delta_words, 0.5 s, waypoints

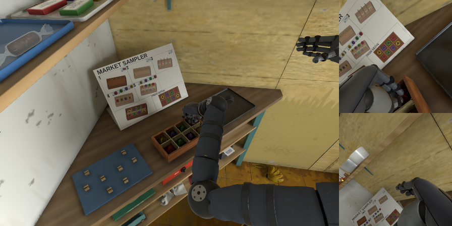R 409 275 526, -97 19 13, 13 0 99, 96, tips 15 -12 123, 21 106 124, 4 106 125, -13 107 122, -28 104 102. L 83 640 584, -12 99 2, 54 9 -83, 0, tips 15 -38 125, 24 -52 126, 6 -50 126, -10 -41 61, -21 -40 55. Camera 693, -2 71 71, 100 3 0

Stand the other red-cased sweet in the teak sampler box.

R right 0 L up 1 open 14t500506500i500491500m500488500r500500502l500500502
